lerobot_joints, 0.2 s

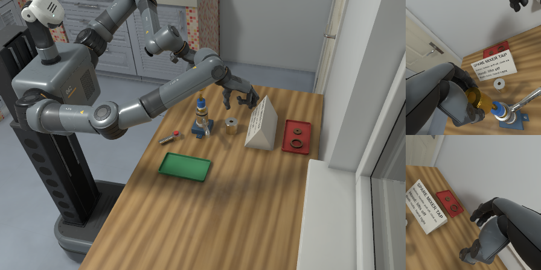R joints 92 30 -54 48 -111 73 -165, 724 15 291, 2 -3 -100, 94 34 1, 60, tips 17 8 123, 27 85 124, 6 85 125, -13 40 67. L joints 115 81 -101 131 75 -79 99, 545 180 261, 0 0 -100, -91 -42 0, 37, tips 16 -18 124, 26 -72 125, 6 -71 125, -13 -42 57. Torso joints 592. Base. Camera 840 -939 1077, -18 69 -70, 98 22 -4
{"right_j1.pos": 92.1, "right_j2.pos": 29.8, "right_j3.pos": -53.7, "right_j4.pos": 47.6, "right_j5.pos": -111.2, "right_j6.pos": 72.6, "right_j7.pos": -165.0, "right_grip.pos": 63, "right_thumb_x.pos": 17.1, "right_thumb_y.pos": 8.4, "right_thumb_z.pos": 123.2, "right_index_x.pos": 27.0, "right_index_y.pos": 84.9, "right_index_z.pos": 124.5, "right_middle_x.pos": 5.6, "right_middle_y.pos": 85.1, "right_middle_z.pos": 124.5, "right_ring_x.pos": -13.1, "right_ring_y.pos": 40.3, "right_ring_z.pos": 66.8, "left_j1.pos": 114.7, "left_j2.pos": 80.6, "left_j3.pos": -101.1, "left_j4.pos": 130.8, "left_j5.pos": 74.8, "left_j6.pos": -78.9, "left_j7.pos": 99.3, "left_grip.pos": 38, "left_thumb_x.pos": 16.4, "left_thumb_y.pos": -17.9, "left_thumb_z.pos": 123.5, "left_index_x.pos": 25.8, "left_index_y.pos": -71.8, "left_index_z.pos": 124.8, "left_middle_x.pos": 5.6, "left_middle_y.pos": -70.7, "left_middle_z.pos": 124.6, "left_ring_x.pos": -13.5, "left_ring_y.pos": -42.0, "left_ring_z.pos": 57.2, "t1.pos": 591.7, "forward.pos": 0.0, "left.pos": 0.0, "turn_left.pos": 0.0}

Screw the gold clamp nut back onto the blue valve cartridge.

{"right_j1.pos": 92.3, "right_j2.pos": 29.8, "right_j3.pos": -53.7, "right_j4.pos": 47.5, "right_j5.pos": -111.2, "right_j6.pos": 72.7, "right_j7.pos": -164.9, "right_grip.pos": 63, "right_thumb_x.pos": 16.9, "right_thumb_y.pos": 8.1, "right_thumb_z.pos": 122.9, "right_index_x.pos": 27.1, "right_index_y.pos": 84.7, "right_index_z.pos": 124.5, "right_middle_x.pos": 5.6, "right_middle_y.pos": 85.0, "right_middle_z.pos": 124.5, "right_ring_x.pos": -13.1, "right_ring_y.pos": 40.3, "right_ring_z.pos": 66.9, "left_j1.pos": 115.2, "left_j2.pos": 74.5, "left_j3.pos": -103.2, "left_j4.pos": 128.3, "left_j5.pos": 75.9, "left_j6.pos": -83.6, "left_j7.pos": 111.2, "left_grip.pos": 23, "left_thumb_x.pos": 19.2, "left_thumb_y.pos": -46.0, "left_thumb_z.pos": 116.8, "left_index_x.pos": 24.8, "left_index_y.pos": -58.4, "left_index_z.pos": 121.6, "left_middle_x.pos": 5.6, "left_middle_y.pos": -56.8, "left_middle_z.pos": 119.9, "left_ring_x.pos": -13.3, "left_ring_y.pos": -41.6, "left_ring_z.pos": 57.5, "t1.pos": 590.4, "forward.pos": 0.1, "left.pos": 0.0, "turn_left.pos": 0.0}
